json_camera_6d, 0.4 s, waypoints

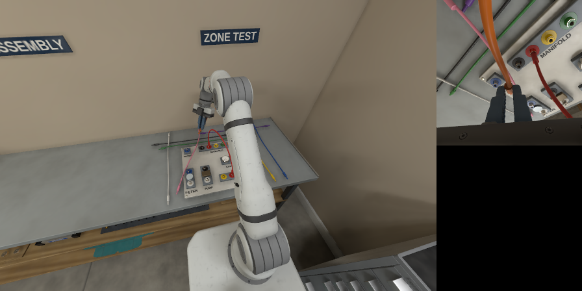R -98 -106 827, -21 87 46, 87 38 -33, 10. Base. Head -13 46. Camera 675, 0 -69 -72
{"arm": {"position": [-0.098, -0.106, 0.827], "rotation": [0.454, -0.330, 0.828, 0.867, 0.378, -0.325], "gripper": 0.010}, "base": [0.000, 0.000, 0.000], "head": [-0.225, 0.802]}

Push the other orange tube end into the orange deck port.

{"arm": {"position": [-0.006, -0.104, 0.789], "rotation": [0.093, -0.594, 0.799, 0.995, 0.093, -0.046], "gripper": 0.006}, "base": [0.000, 0.000, 0.000], "head": [-0.225, 0.802]}
